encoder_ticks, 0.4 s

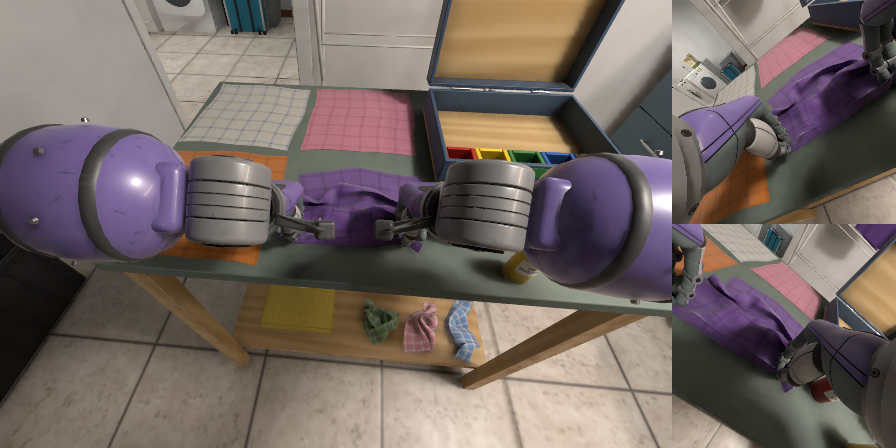R joints 104 44 -85 131 36 -87 81, 468 -82 16, 2 0 -100, 100 8 2, 0, tips 14 41 125, 22 54 125, 3 50 126, -13 47 122. L joints 109 47 -92 135 37 -88 91, 456 99 16, 2 0 -100, -100 -2 -2, 2, tips 14 -45 124, 21 -57 126, 4 -67 124, -13 -58 122. Torso joints 320. Base. Head 5 52. Camera 189 7 393, 61 5 -79, 9 -100 0
3226,2553,1083,3543,2456,1059,2972,0,14,41,125,22,54,125,3,50,126,-13,47,122,3291,2578,1004,3580,2464,1041,3084,2,14,-45,124,21,-57,126,4,-67,124,-13,-58,122,320,0,0,2048,2105,2639

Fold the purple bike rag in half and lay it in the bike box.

3239,2552,1098,3546,2479,1047,2965,0,17,60,117,20,44,122,4,43,123,-13,48,122,3304,2579,1019,3582,2488,1033,3076,0,17,-60,118,20,-45,122,4,-67,123,-12,-58,121,320,0,0,2048,2106,2639
